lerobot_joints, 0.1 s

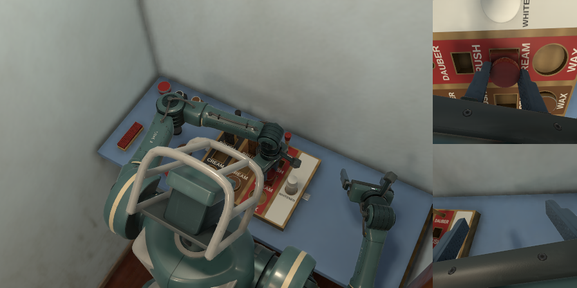R joints 11 28 6 124 -131 77 3, 501 -249 127, 74 40 -55, 35 -92 -19, 110. L joints 85 19 -90 100 86 -89 157, 410 15 71, 0 0 -100, -97 26 0, 39. Torso joints 334. Base. Camera -233 -288 1369, 42 33 -84, 52 -85 -7
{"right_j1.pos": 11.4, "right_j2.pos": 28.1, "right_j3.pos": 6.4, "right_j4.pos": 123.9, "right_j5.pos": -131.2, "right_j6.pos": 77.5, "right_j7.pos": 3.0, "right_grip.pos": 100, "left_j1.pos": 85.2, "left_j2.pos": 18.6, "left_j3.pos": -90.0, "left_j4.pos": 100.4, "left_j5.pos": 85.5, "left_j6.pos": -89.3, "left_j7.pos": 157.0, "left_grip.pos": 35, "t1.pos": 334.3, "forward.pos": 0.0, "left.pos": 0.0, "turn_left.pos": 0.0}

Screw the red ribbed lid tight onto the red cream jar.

{"right_j1.pos": 11.4, "right_j2.pos": 28.1, "right_j3.pos": 6.4, "right_j4.pos": 123.9, "right_j5.pos": -131.2, "right_j6.pos": 77.5, "right_j7.pos": 3.0, "right_grip.pos": 100, "left_j1.pos": 84.6, "left_j2.pos": 18.6, "left_j3.pos": -90.4, "left_j4.pos": 100.3, "left_j5.pos": 84.8, "left_j6.pos": -88.9, "left_j7.pos": 157.0, "left_grip.pos": 25, "t1.pos": 334.3, "forward.pos": -0.2, "left.pos": 0.0, "turn_left.pos": 0.0}
